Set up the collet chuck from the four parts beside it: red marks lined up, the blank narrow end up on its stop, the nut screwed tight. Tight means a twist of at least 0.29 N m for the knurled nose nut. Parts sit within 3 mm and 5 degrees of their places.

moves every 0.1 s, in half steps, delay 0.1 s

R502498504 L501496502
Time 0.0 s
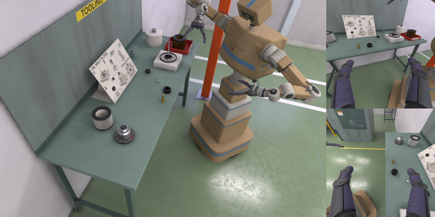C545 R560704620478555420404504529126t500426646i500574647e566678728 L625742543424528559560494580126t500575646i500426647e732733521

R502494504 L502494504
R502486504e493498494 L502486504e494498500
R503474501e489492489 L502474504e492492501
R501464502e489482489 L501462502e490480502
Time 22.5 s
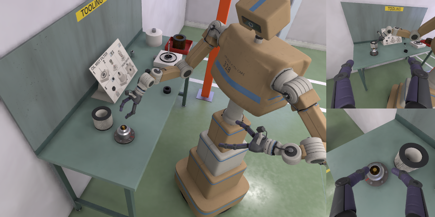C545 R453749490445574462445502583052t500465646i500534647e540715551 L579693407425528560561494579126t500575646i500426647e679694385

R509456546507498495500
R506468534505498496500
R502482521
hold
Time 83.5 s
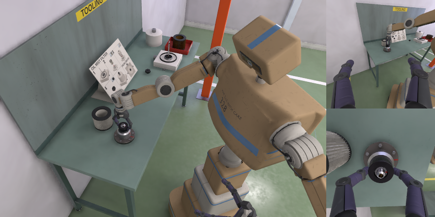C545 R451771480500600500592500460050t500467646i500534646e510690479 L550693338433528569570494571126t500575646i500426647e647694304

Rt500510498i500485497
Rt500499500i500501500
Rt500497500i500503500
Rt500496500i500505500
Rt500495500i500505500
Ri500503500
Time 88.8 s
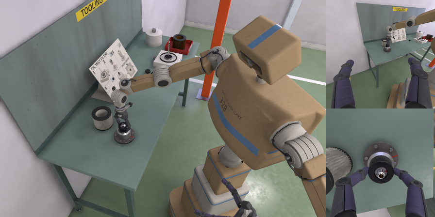C545 R451771480501600500576500435051t500467645i500534646e507687495 L550693338433528569570494571126t500575646i500426647e647694304

R504494500501608502500
R503496501498614501500
R503496501498614501500
R503494501500614500500
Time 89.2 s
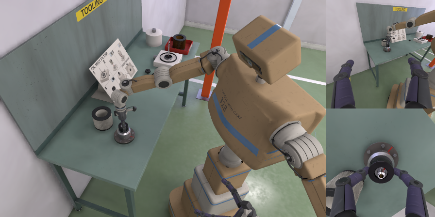C545 R451771480500600500519500402051t500467645i500534646e508690496 L550693338433528569570494571126t500575646i500426647e647694304

R503496501500614500500e517530493
R503496501500612500500
R501494502501612502500
R501496502503612501500
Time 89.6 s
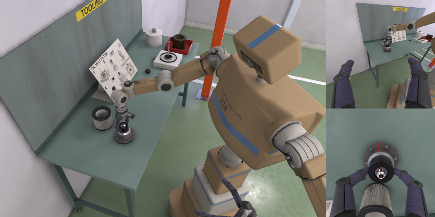C545 R451771480500600499442500418050t500467645i500534646e512696495 L550693338433528569570494571126t500575646i500426647e647694304

R501496502500610500500
R502496504500612500500
R502496504500614500500
R502496504501612502500
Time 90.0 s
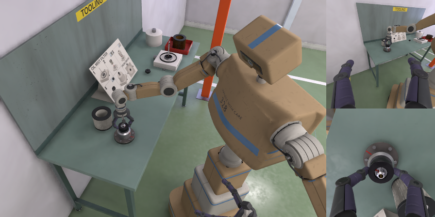C545 R451772480500600500401500485050t500467645i500534646e516702492 L550693338433528569570494571126t500575646i500426647e647694304

R502496504501612502500
R502496504502612499500
R502496506502612499500
R502496506500610500500
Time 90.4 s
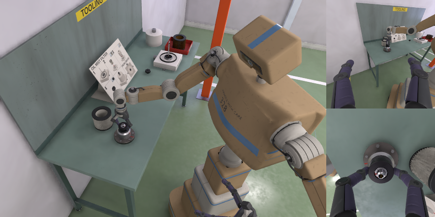C545 R451772480500600500421500561050t500467645i500534646e518705489 L550693338433528569570494571126t500575646i500426647e647694304

R504496505500610500500
R504496505500610500500
R504496505502608499500e489484483
R504496505502610499500
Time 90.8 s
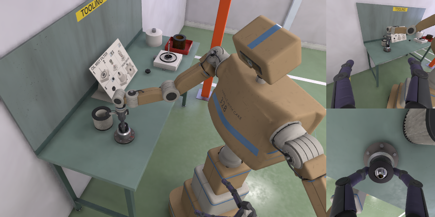C545 R451772480500600499489501599050t500467645i500534646e518704485 L550693338433528569570494571126t500575646i500426647e647694305

R504496505500612500500
R504496505500610500500
R506496504500612500500
R505494502500612500500
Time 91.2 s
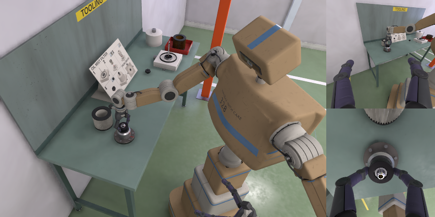C545 R451772480500600500563501578050t500467645i500534646e515699482 L550693338433528569570494571126t500575646i500426647e647694305

R505494502500610500500e480462489
R505496502502610499500
R505496502500610500500
R505494502500604500500e486474502
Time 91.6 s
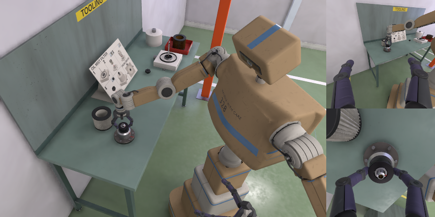C545 R451772480500600500600500509050t500467645i500534646e511692479 L550693338433528569570494571126t500575646i500426647e647694305

R505494502500568500500
hold
hold
hold
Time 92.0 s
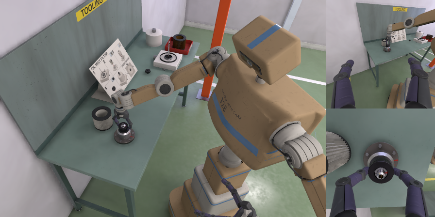C545 R451772480500600500591500460050t500467645i500534646e510689479 L550693338433528569570494571126t500575646i500426647e647694305

Rt500519495i500471492
Rt500501500i500500501
Rt500498500i500502500
Rt500496500i500504500
Rt500496500i500504500
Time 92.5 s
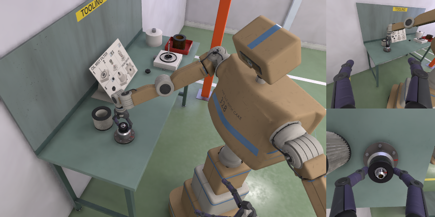C545 R451771480500600500592500460056t500464646i500536647e510689479 L550693338433528569570494571126t500575646i500426647e647694305

Ri500503500
hold
R503498503t500499500
R503498503500476500500
R503498503500434500500t500499500
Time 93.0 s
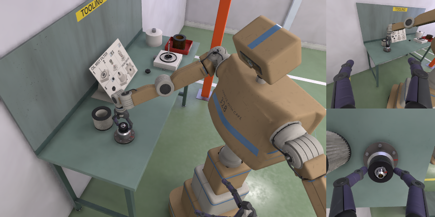C545 R451771480500600500592500460062t500461646i500539647e510689479 L550693338433528569570494571126t500575646i500426647e647694304

R503498503500402500500
R503496503498392501500e513528505
R503496503498390501500
R506498504500388500500
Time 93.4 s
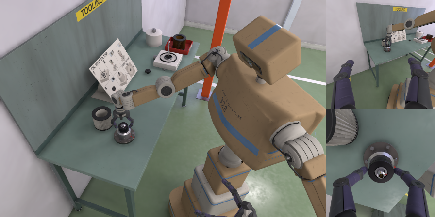C545 R451771480500600500598500519063t500460646i500539647e511693479 L550693338433528569570494571126t500575646i500426647e647694304

R503498503500388500500
R503498503500388500500
R502498504500388500500
R504498505498388501500
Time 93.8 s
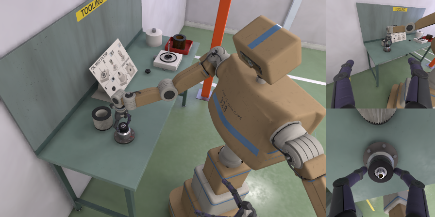C545 R451771480500600501555499584063t500460646i500539647e515699481 L550693338433528569570494571126t500575646i500426647e647694304

R503496503498390501500
R502498504498392501500
R502498504499390498500
R503498503499390498500
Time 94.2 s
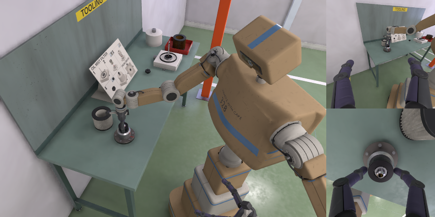C545 R451771480500600501478499597063t500460646i500539647e518704485 L550693338433528569570494571126t500575646i500426647e647694304

R503496503498388501500
R502496504498390501500
R502498504497388499500
R503498501497390499500e484482520
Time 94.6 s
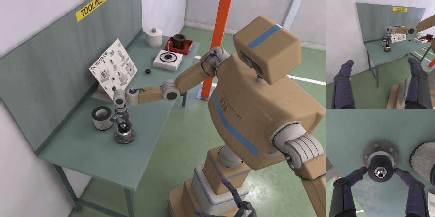C545 R451771480500600501414499552063t500460646i500539647e518705489 L550693338433528569570494571126t500575646i500426647e647694304

R501496502497390499500
R503496503498392501500
R503498503498390501500
R503498501499390498500
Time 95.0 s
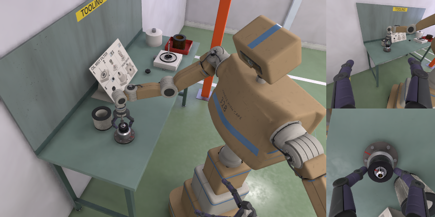C545 R451771480500600501403500474063t500460646i500539647e516702493 L550693338433528569570494571126t500575646i500426647e647694304

R502496504499388498500
R503496503499388498500
R503496503497388499500
R505496502499390498500
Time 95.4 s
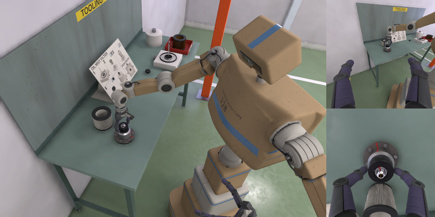C545 R451772480500600501451500413063t500460646i500539647e511696495 L550693338433528569570494571126t500575646i500426647e647694304

R503496503500390500500
R503496503500390500500
R503496501498390501500
R504496500498390501500
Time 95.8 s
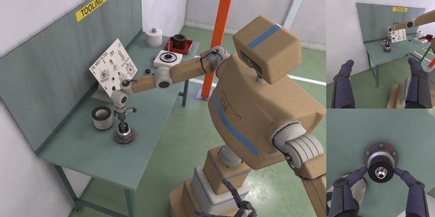C545 R451772480500600500528500404063t500460646i500539647e508690495 L550693338433528569570494571126t500575646i500426647e647694304

R505496502500414500500
R503494503500454500500
hold
hold
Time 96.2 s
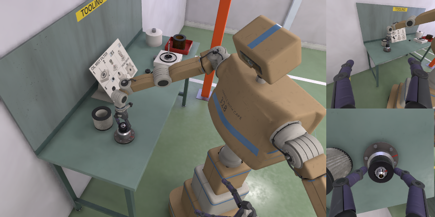C545 R451771480500600500577500436063t500460646i500539647e507687495 L550693338433528569570494571126t500575646i500426647e647694304

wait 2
R505498502
hold
R506496504
hold
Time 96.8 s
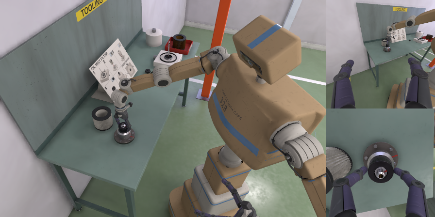C545 R451772480500600500577500436063t500460646i500539647e507687495 L550693338433528569570494571126t500575646i500426647e647694304

hold
hold
Rt500505500i500495500
hold
Rt500505500i500495500
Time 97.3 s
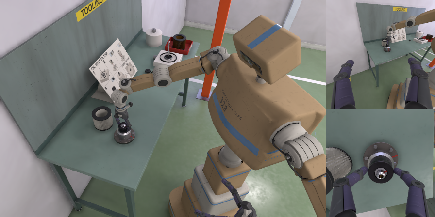C545 R451771480500600500577500436059t500462646i500538647e507687495 L550693338433528569570494571126t500575646i500426647e647694304

Rt500505500i500499500
Rt500506499i500491498
Rt500520495i500470491
Rt500532489i500453480
Rt500535486i500449476
R504496500500524500500t500536486i500449476
R503496501500566500500
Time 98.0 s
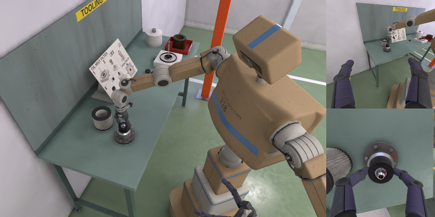C545 R451772480500600500577500436051t500467645i500534646e507687495 L550693338433528569570494571126t500575646i500426647e647694304

R503496501500598500500t500536486e507516501
R503496501500612500500
R503496501501612502500
R503496501501610502500
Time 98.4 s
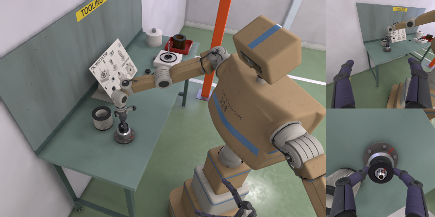C545 R451772480501600500527500404050t500467645i500534646e508690496 L550693338433528569570494571126t500575646i500426647e647694304

R501496502500610500500
R502496504500614500500
R502496504500612500500
R502496504501610502500
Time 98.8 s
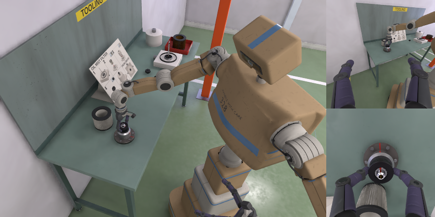C545 R451772480501600500450500413050t500467645i500534646e511695495 L550693338433528569570494571126t500575646i500426647e647694304

R502496504501612502500
R502496506500612500500
R502496506500614500500
R503496507500612500500
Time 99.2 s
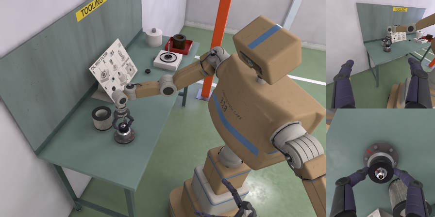C545 R451772479500600500403500475050t500467645i500534646e515701493 L550693338433528569570494571126t500575646i500426647e647694304

R503496507502612499500
R503496507502610499500
R505496507502612499500
R505496507500614500500
